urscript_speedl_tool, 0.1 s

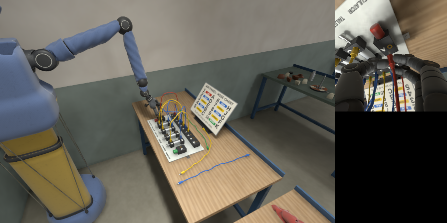R -83 899 1284, 49 87 8, 12 -16 98, 4, tips 0 -16 159, 15 13 160, -15 9 159. Base. Camera 1847, -1 57 82, 100 2 0

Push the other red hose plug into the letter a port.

speedl(in_tool([0.016, 0.000, 0.024, -0.17, -0.20, 0.05]), a=5)
rq_move(255)
set_thumb([0.000, 0.000, 0.000])
set_index([0.000, 0.000, 0.000])
set_middle([0.000, 0.000, 0.000])
set_base([0.000, 0.000, 0.00])
